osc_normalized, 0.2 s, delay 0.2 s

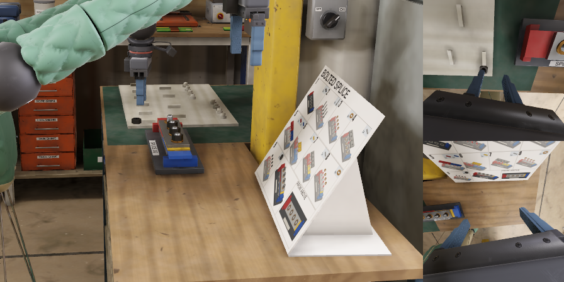R 604 -712 332, 0 0 -100, 0 -100 0, 110. L 519 -88 88, 0 -1 -100, -30 -96 1, 40. Camera 164 -1978 581, 27 91 -30, 96 -28 3

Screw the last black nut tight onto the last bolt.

[0.003, -0.007, -0.006, 0.000, 0.000, 0.000, -1.00, -0.002, 0.012, -0.021, -0.004, -0.010, 0.010, 0.27]
